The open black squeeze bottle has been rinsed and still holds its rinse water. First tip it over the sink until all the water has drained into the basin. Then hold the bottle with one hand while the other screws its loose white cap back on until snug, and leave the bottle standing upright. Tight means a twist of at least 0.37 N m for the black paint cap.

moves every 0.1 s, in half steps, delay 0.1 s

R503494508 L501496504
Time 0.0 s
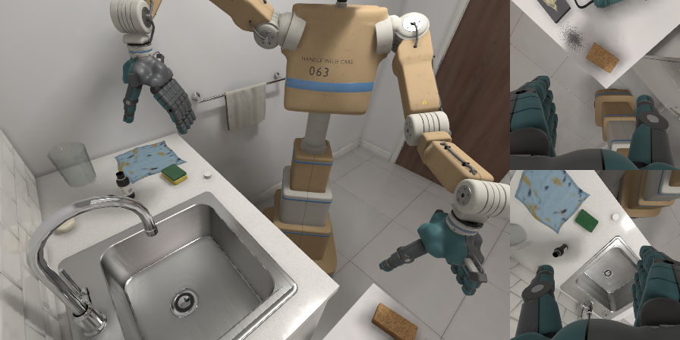C538 R427589421500600500599500490156t500404681i543593684m514593684r486593684l457593684e444491498 L618655337500600500401500511156t500597680i543407683m514407683r486407683l457407683e634593419

R503494509t500506500i500494500m500494500r500494500l500494500
R503494509500502500500t500511500i500489500m500489500r500489500l500489500
Rt500511500i500489500m500489500r500489500l500489500
Rt500510499i500489500m500489500r500489500l500489500
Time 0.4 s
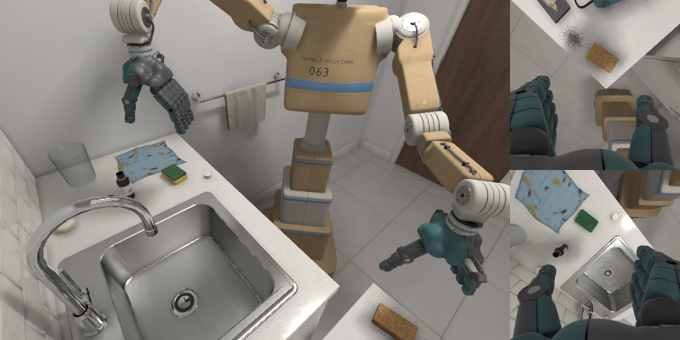C538 R427589421500600500599500489148t500411682i543585684m514585684r486585684l457585684e444490497 L618655337500600500401500511156t500597680i543407683m514407683r486407683l457407683e634593419

Rt500509499i500489500m500489500r500489500l500489500
Rt500510499i500489499m500489499r500489499l500489499
Rt500510499i500490499m500490499r500490499l500490499
Rt500510500i500489500m500489500r500489500l500489500
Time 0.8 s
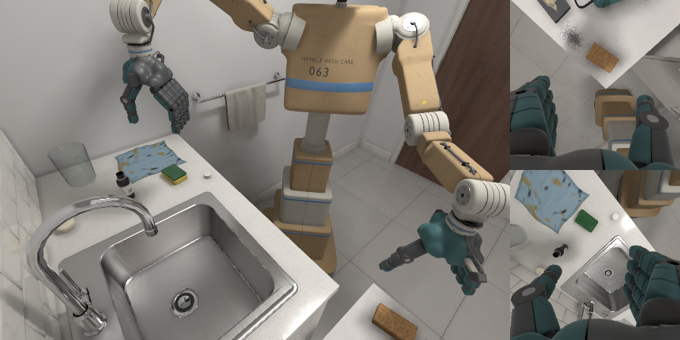C538 R427589421500600500599500489124t500422681i543572684m514572684r486572684l457572684e444490497 L618655337500600500401500511156t500597680i543407683m514407683r486407683l457407683e634593419

Rt500511500i500488500m500488500r500488500l500488500
R506494511t500511500i500488500m500488500r500488500l500488500
R507492514t500511500i500488500m500488500r500488500l500488500
R507490514t500511500i500490500m500490500r500490500l500490500
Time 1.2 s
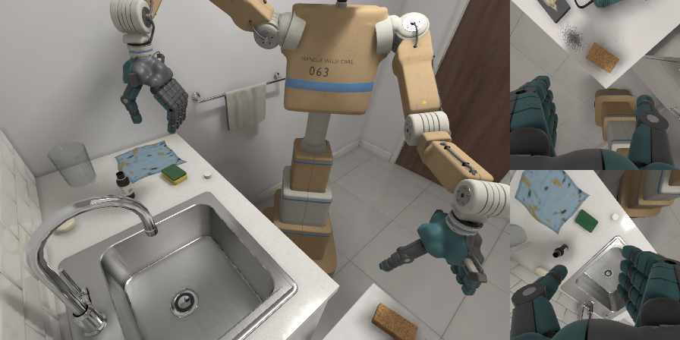C538 R427589421500600500599500489099t500433681i543558684m514558684r486558684l457558684e444491498 L618655337500600500401500511156t500597680i543407683m514407683r486407683l457407683e634593419

Rt500511500i500495500m500495500r500495500l500495500
Rt500500499i500499500m500499500r500499500l500499500
Rt500505500i500497500m500497500r500497500l500497500
Rt500502500i500498500m500498500r500498500l500498500
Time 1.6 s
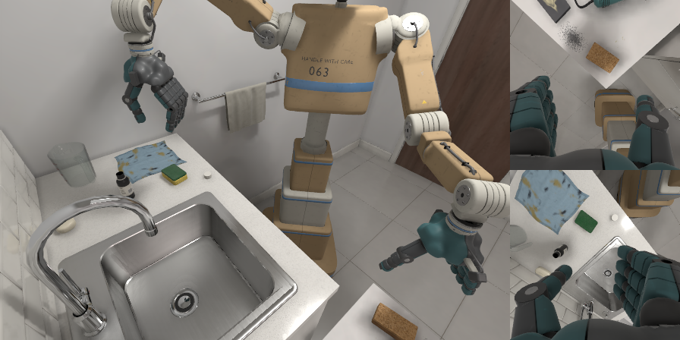C538 R428588422500600500599500489085t500441680i543552684m514552684r486552684l457552684e443492499 L618655338500600500401500511156t500597680i543407683m514407683r486407683l457407683e634593419

Rt500505500i500498500m500498500r500498500l500498500
Rt500505500
R503496509498502501500t500505500
R506498506497504499500t500506500i500497500m500497500r500497500l500497500
R511502500494506496500t500501500i500499500m500499500r500499500l500499500
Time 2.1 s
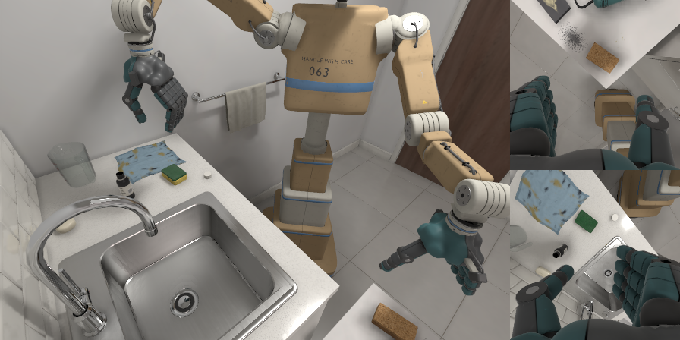C538 R428588422500600499599500489079t500445680i543550684m514550684r486550684l457550684e442492500 L618655337500600500401500511156t500597680i543407683m514407683r486407683l457407683e634593419

R516508490488510491500t500501500
R521514482483514487500i500501500m500501500r500501500l500501500
R523516477479520482500
R527516469473524478500
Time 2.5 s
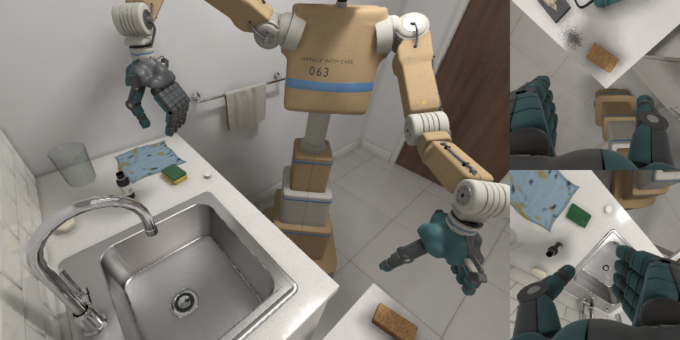C538 R430591418505600492598493482075t500447681i543549684m514549684r486549684l457549684e441494500 L618655337500600500401500511156t500597680i543407683m514407683r486407683l457407683e634593419

R531516461470530475500
R532512454466536470500
R532506448464542464500
R529498445462548460500
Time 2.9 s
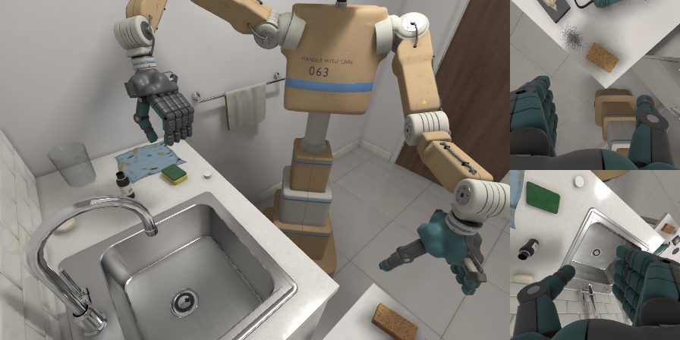C538 R436596407519593469589470465076t500447681i543549684m514549684r486549684l457549684e436503505 L618655337500600500401500511156t500597680i543407683m514407683r486407683l457407683e634593419

R519490446463552456500
R509484448461556450500
R498480452461562446500
R482476457462568441500
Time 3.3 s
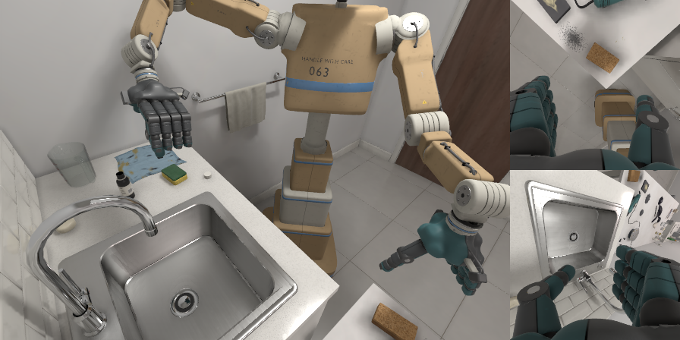C538 R439595390528569433549430449076t500447681i543549684m514549684r486549684l457549684e429519512 L618655337500600500401500511156t500597680i543407683m514407683r486407683l457407683e634593419

R467474467463570439500
R453480481466572436500
R441490496467574433500
R430502512469574431500
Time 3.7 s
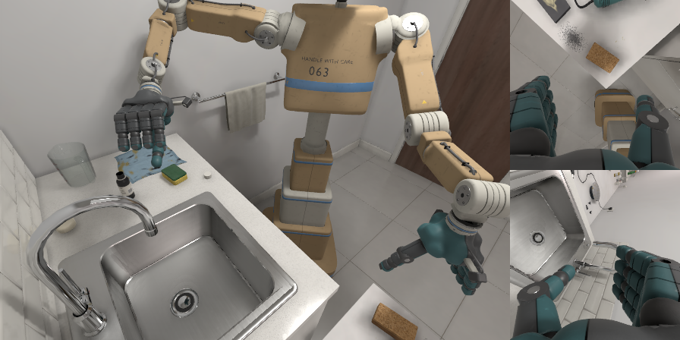C538 R432592381513542410494410456076t500447681i543549684m514549684r486549684l457549684e427532518 L618655337500600500401500511156t500597680i543407683m514407683r486407683l457407683e634593419

R425518529472574429500
R425534544474574429500
R431552557477572432500
R440564564481570437500
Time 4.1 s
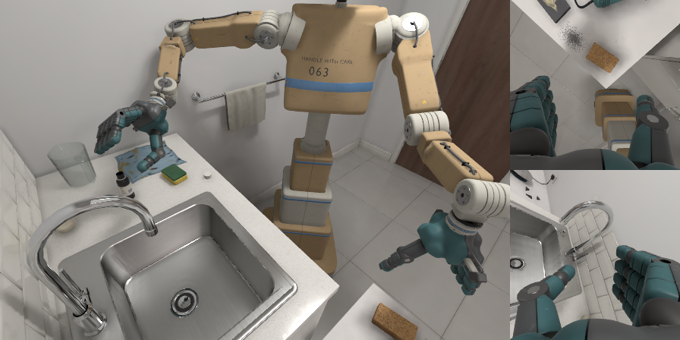C538 R415597384478525406433426496076t500447681i543549684m514549684r486549684l457549684e429553526 L618655337500600500401500511156t500597680i543407683m514407683r486407683l457407683e634593419

R450568567484566444500
R460564566487562453500
R471558566490558461500
R481556564492552467500
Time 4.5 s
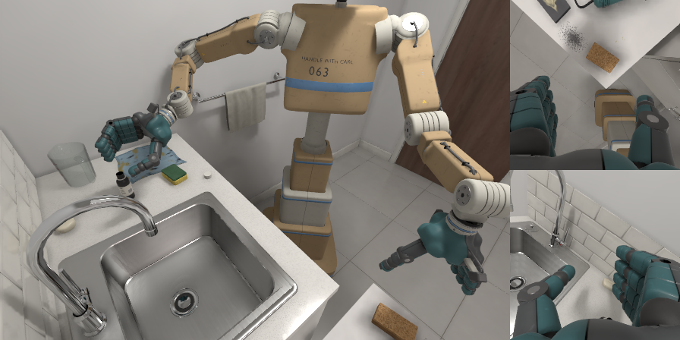C538 R402611397446530421418461541076t500447681i543549684m514549684r486549684l457549684e434572531 L618655338500600500401500511156t500597680i543407683m514407683r486407683l457407683e634593419

R488552562494548472500
R496550559496546476500
R505544556496540478500
R511540549497536480500
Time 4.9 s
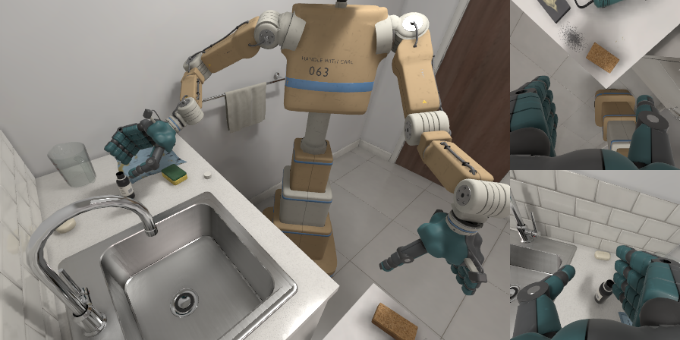C538 R399624411429540443432481571076t500447681i543549684m514549684r486549684l457549684e441585532 L618655337500600500401500511156t500597680i543407683m514407683r486407683l457407683e634593419

R514534544498532484500
R515528537499526485500
R513522531500520489500
R511516524501516491500
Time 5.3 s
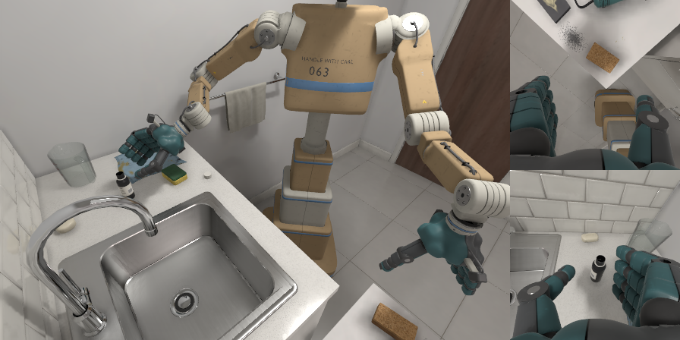C538 R401633420423549459449491585076t500447681i543549684m514549684r486549684l457549684e446594531 L618655337500600500401500511156t500597680i543407683m514407683r486407683l457407683e634593419

R510510516502510493500
R508502510
R504498505500502500500
hold
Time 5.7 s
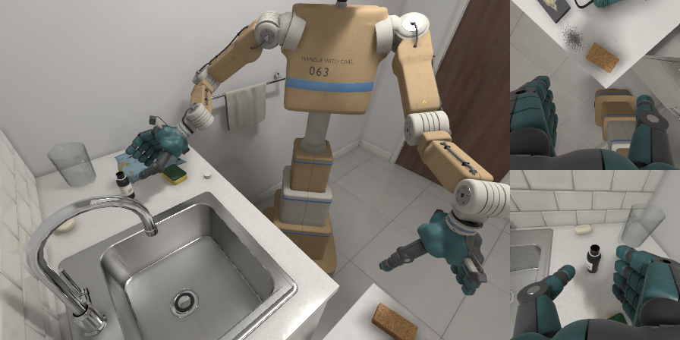C538 R402636424423553466455493589076t500447681i543549684m514549684r486549684l457549684e448597530 L618655337500600500401500511156t500597680i543407683m514407683r486407683l457407683e634593419

hold
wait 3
R500494500
R499496498
hold
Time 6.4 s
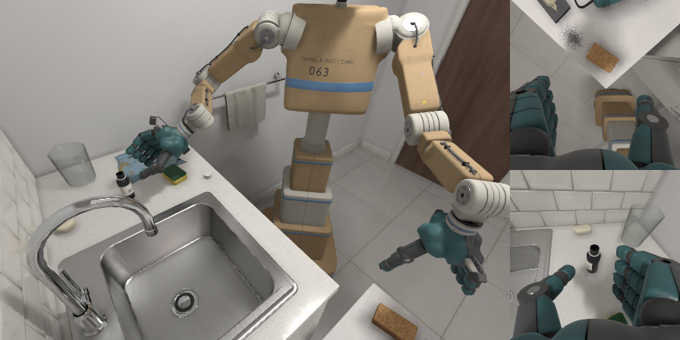C538 R402636424422553466456493589076t500447681i543549684m514549684r486549684l457549684e448597529 L618655337500600500401500511156t500597680i543407683m514407683r486407683l457407683e634593419

R503496501
hold
hold
R496502499t500505500i500495500m500495500r500495500l500495500
R487512494
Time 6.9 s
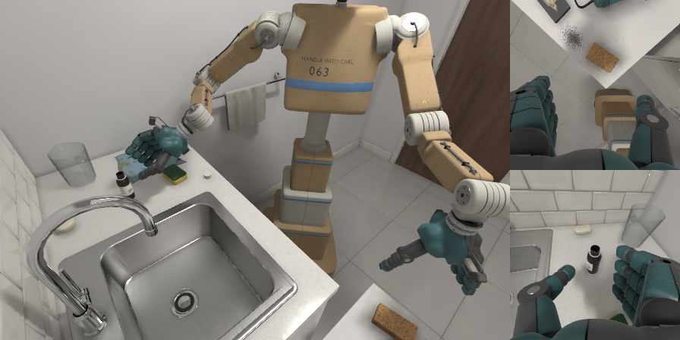C538 R402636423422553466456493589076t500447681i543549684m514549684r486549684l457549684e448597529 L618655337500600500401500511156t500597680i543407683m514407683r486407683l457407683e634593419

R479522489497500499500t500505500i500495500m500495500r500495500l500495500
R474526488497502499500t500505500i500495500m500495500r500495500l500495500
R472528487497502499500t500505500i500495500m500495500r500495500l500495500
R472530487495502498500t500505500i500495500m500495500r500495500l500495500
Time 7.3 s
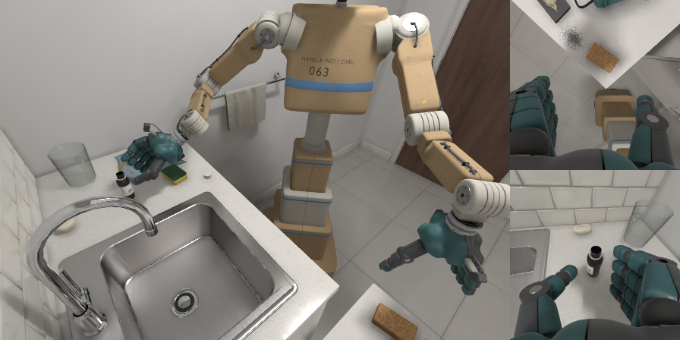C538 R396643420422553466457494590064t500453681i543542684m514542684r486542684l457542684e450600526 L618655337500600500401500511156t500597680i543407683m514407683r486407683l457407683e634593419

R473530489t500505500i500495500m500495500r500495500l500495500
R473530489t500505500i500495500m500495500r500495500l500495500
R474528488t500505500i500494500m500494500r500494500l500494500
R478524491t500505500i500494500m500494500r500494500l500494500
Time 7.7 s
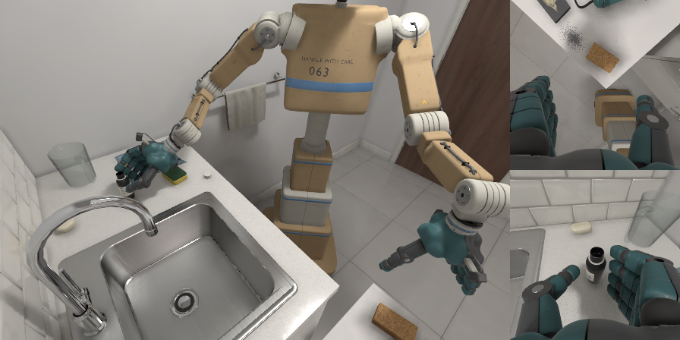C538 R390649417423553466457496590055t500457681i543537684m514537684r486537684l457537684e451603523 L618655337500600500401500511156t500597680i543407683m514407683r486407683l457407683e634593419

R483516495t500506500i500494500m500494500r500494500l500494500
R490508497t500506500i500494500m500494500r500494500l500494500
Rt500506500i500494500m500494500r500494500l500494500
Rt500506500i500494500m500494500r500494500l500494500
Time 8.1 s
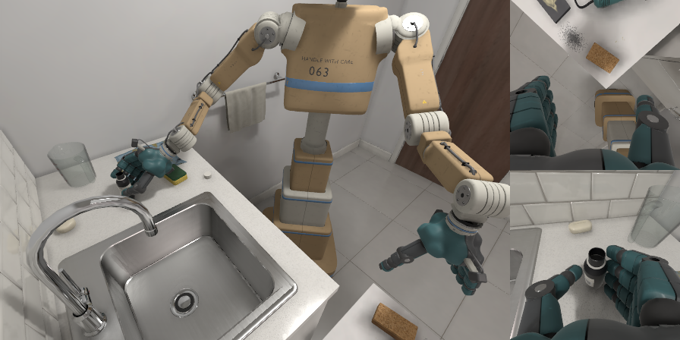C538 R386653415423553466457496590042t500462681i543530684m514530684r486530684l457530684e453604520 L618655337500600500401500511156t500597680i543407683m514407683r486407683l457407683e634593419

Rt500506500i500494500m500494500r500494500l500494500
Rt500501500i500494500m500500499r500499500l500494500
R501496502i500494500m500501500l500494500
Rt500501499i500494499l500494499
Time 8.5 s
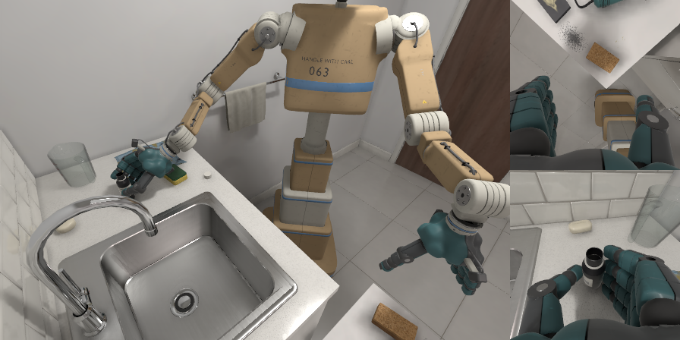C538 R386653415423553466457496590036t500464681i543526684m514526684r486526684l457526684e453604520 L618655337500600500401500511156t500597680i543407683m514407683r486407683l457407683e634593419

hold
Ri500494499l500494499
hold
Rt500501500
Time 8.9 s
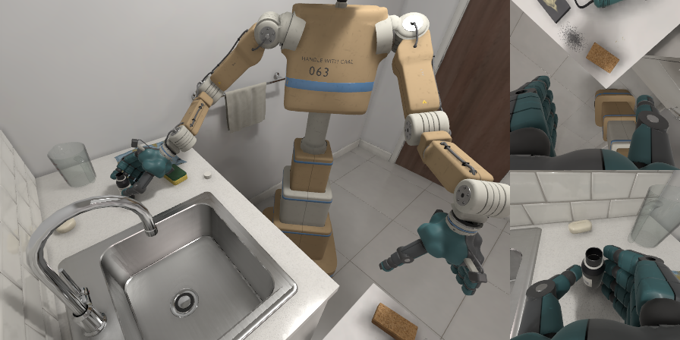C538 R386653415423553466457496590037t500463681i543525684m514525684r486525684l457525684e453604520 L618655337500600500401500511156t500597680i543407683m514407683r486407683l457407683e634593419

hold
Rt500504499i500498499m500498499r500498499l500498499
Rt500508498i500496499m500496499r500496499l500496499
Rt500512496i500495498m500495498r500495498l500495498
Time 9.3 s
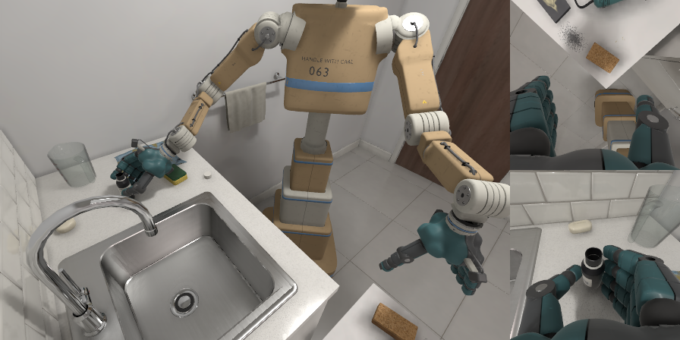C538 R386653415423553466457496590036t500463681i543525684m514525684r486525684l457525684e453604520 L618655337500600500401500511156t500597680i543407683m514407683r486407683l457407683e634593419

Rt500512497
Ri500495499l500495499
Ri500495499m500495499r500495499l500495499
hold
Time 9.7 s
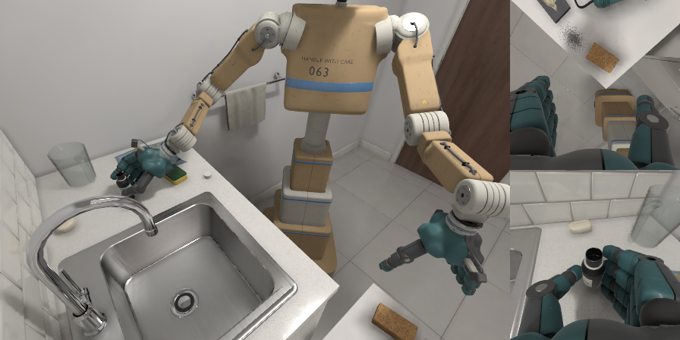C538 R386653415423553466457496590034t500464680i543524683m514524683r486524683l457524683e453604520 L618655337500600500401500511156t500597680i543407683m514407683r486407683l457407683e634593419

R503492503
R507474502498502501500
R513454495499502503500
R527436480501502504500
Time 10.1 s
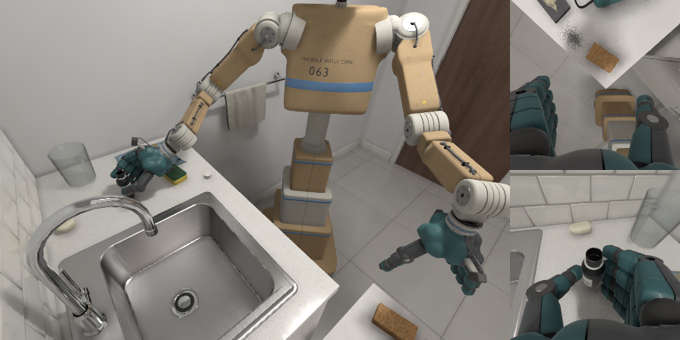C538 R387649415422553466458496591034t500464680i543524684m514524684r486524684l457524684e451603520 L618655337500600500401500511156t500597680i543407683m514407683r486407683l457407683e634593419

R541430462504502505500
R552438443505502507500
R559454434503502509500 L503498503
R564468430502500510500
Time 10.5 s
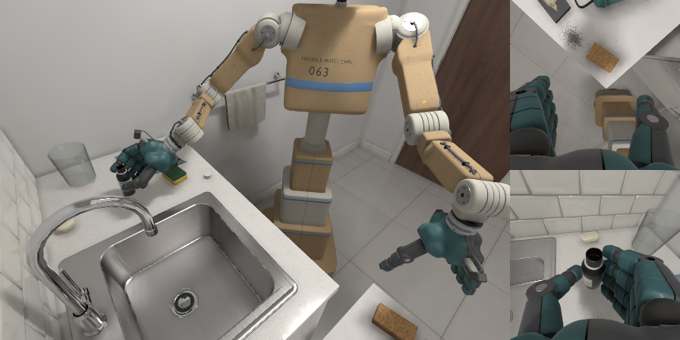C538 R395638406420551468459492591034t500464680i543524684m514524684r486524684l457524684e453605513 L618655337500600500401500511156t500597680i543407683m514407683r486407683l457407683e634593419

R567478433502496510500
R566486436502492512500
R567490438505488513500
R569492437507488514500
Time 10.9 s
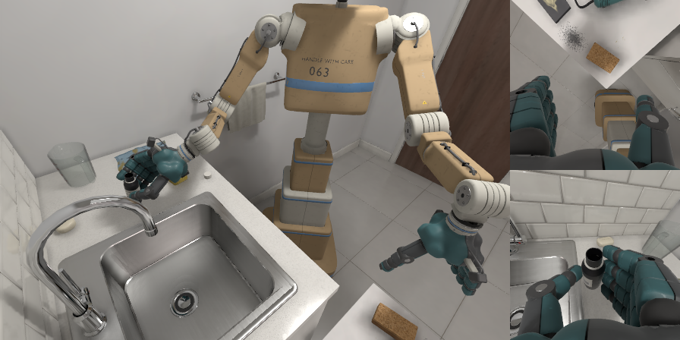C538 R409635391417545466457487589034t500464680i543524684m514524684r486524684l457524684e467616498 L618656337500600500401500511156t500597680i543407683m514407683r486407683l457407683e634593419

R569490437511488517500
R563490439513490519500
R557488445511492517500
R543490461509494512500
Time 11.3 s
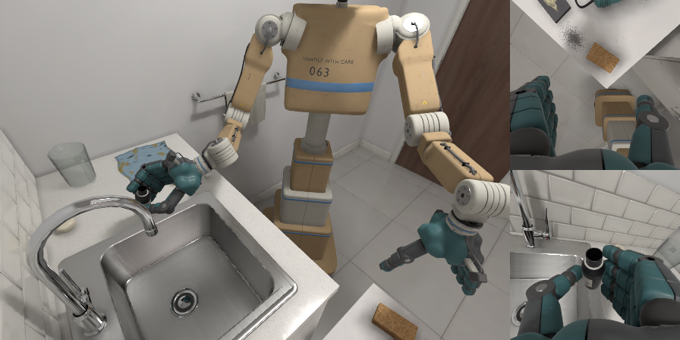C538 R422633377415537464453473584034t500464680i543524684m514524684r486524684l457524684e483622486 L618656337500600500401500511156t500597680i543407683m514407683r486407683l457407683e634593420

R528492477505496507500
R514494491501498504500
hold
hold
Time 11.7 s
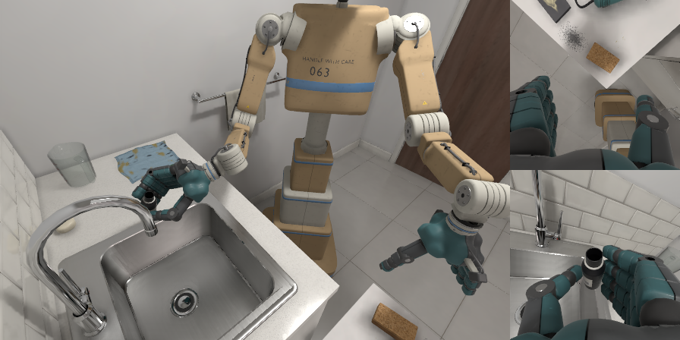C538 R428632372414534463452468582034t500464680i543524684m514524684r486524684l457524684e490623480 L618656338500600500401500511156t500597680i543407683m514407683r486407683l457407683e634593420

hold
hold
hold
R501496504508496505500
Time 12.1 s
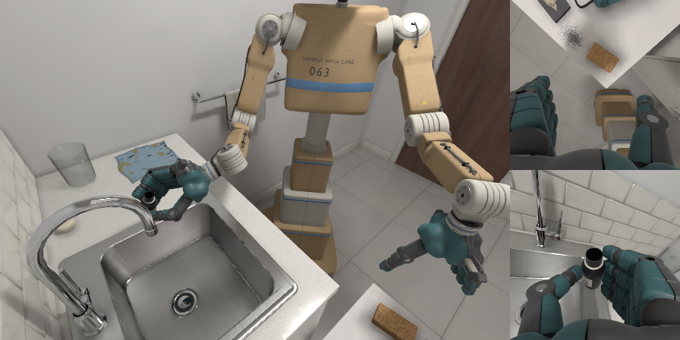C538 R427633372414534463452468582034t500464680i543524684m514524684r486524684l457524684e490623480 L618656338500600500401500511156t500597680i543407683m514407683r486407683l457407683e634593420

R502498506517490511500
R504498505528486520500
R503496503539484526500
R503496501548482532500
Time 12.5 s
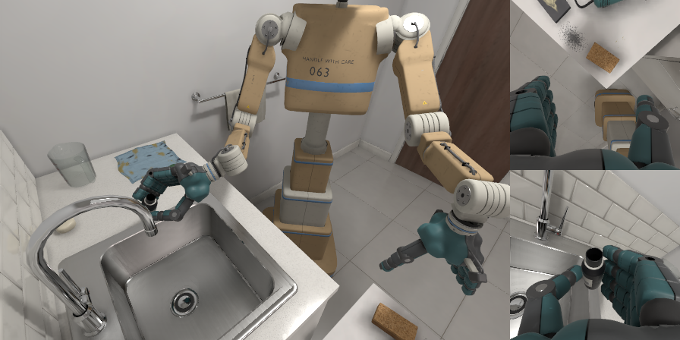C538 R428633372413531462451450571034t500464680i543524684m514524684r486524684l457524684e491624481 L618655338500600500401500511156t500597680i543407683m514407683r486407683l457407683e634593420

R503498501553480536500
R503498503553482536500
R503498503550486533500
R503496503544488529500
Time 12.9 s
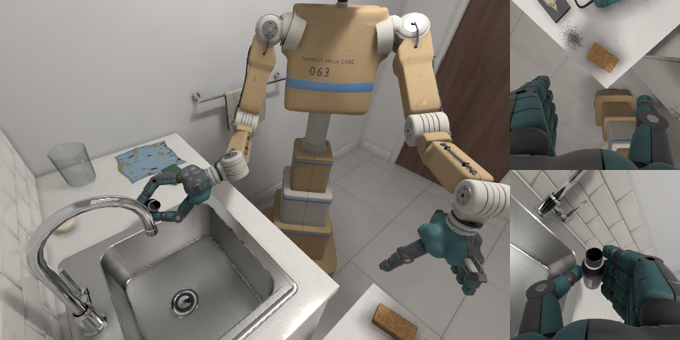C538 R428633372411523461461416539034t500464680i543524684m514524684r486524684l457524684e493624482 L618656337500600500401500511156t500597680i543407683m514407683r486407683l457407683e634593420

R503496501539490526500
R501496504536490523500
R501496504533492522500
R501496504533494520500
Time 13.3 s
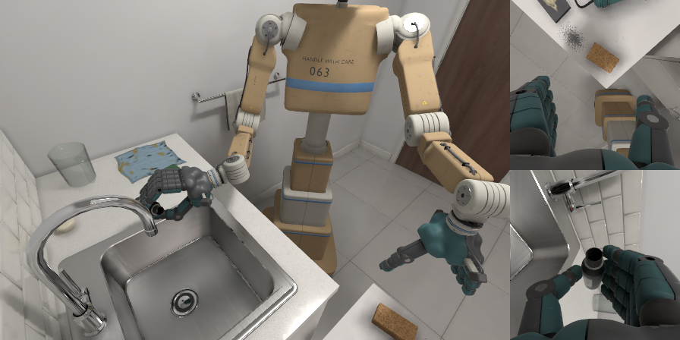C538 R428633372410518460477403509034t500464680i543524684m514524684r486524684l457524684e494625482 L618656337500600500401500511156t500597680i543407683m514407683r486407683l457407683e634593420

R503496501531494521500
R503496501531494521500
R503498503531494521500
R501496504531494521500
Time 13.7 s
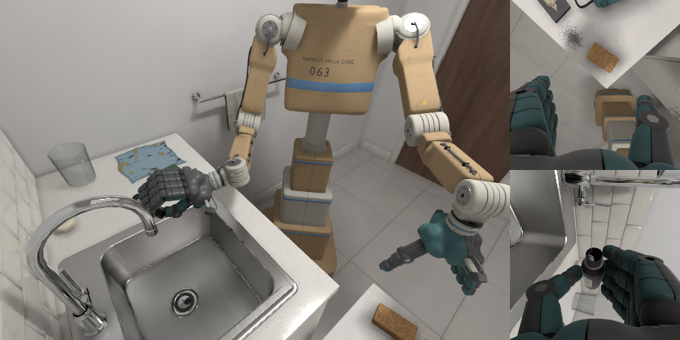C538 R428633372409514460492402484034t500464680i543524684m514524684r486524684l457524684e495625483 L618656337500600500401500511156t500597680i543407683m514407683r486407683l457407683e634593420

R501496504533496522500
R503496501536496523500
R503496501539496524500
R503496501542496527500
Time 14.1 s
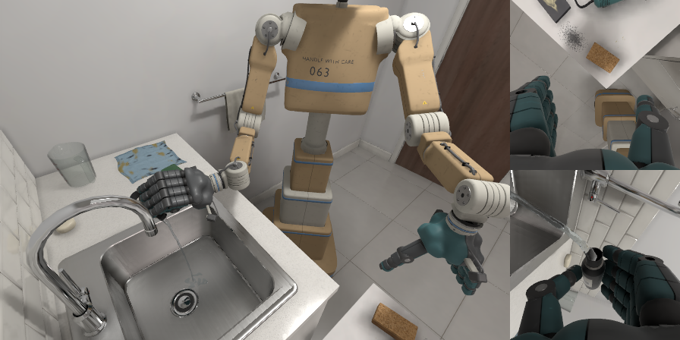C538 R428633372409509460509409459034t500464680i543524684m514524684r486524684l457524684e496625483 L618655338500600500401500511156t500597680i543407683m514407683r486407683l457407683e634593420

R503496503544496529500
R503496503548496532500
R501498504549498531500
R501498504547500530500
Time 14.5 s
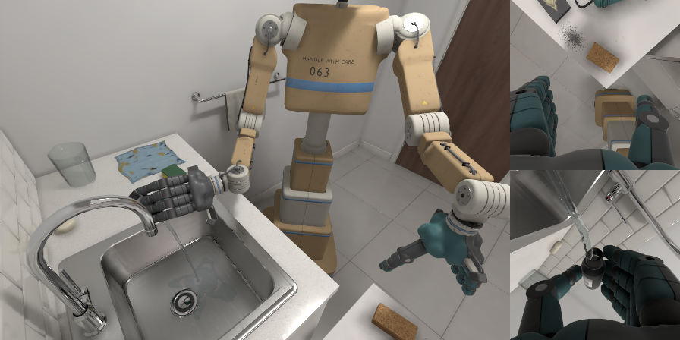C538 R428633372409502459529433431034t500464680i543524684m514524684r486524684l457524684e497626483 L618655337500600500401500511156t500597680i543407683m514407683r486407683l457407683e634593420

R503496501542500527500 L501496504
R503498501533500522500
R501496502523500515500
R501496504511500507500
